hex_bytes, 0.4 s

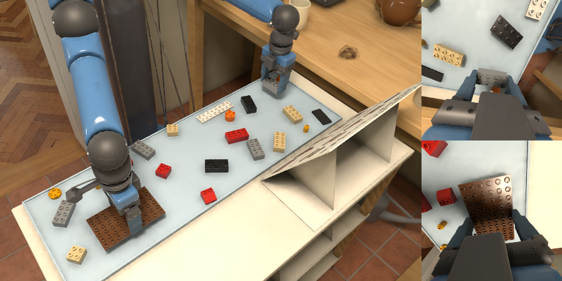R -181 754 452, 0 100 0, 62 0 -78, 88. L 220 737 926, 0 100 0, -67 0 74, 62. Base. Camera 804, 2 74 67, 100 -3 0

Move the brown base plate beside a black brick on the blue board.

BC56A670D80080080029A800800800800800800708800800800
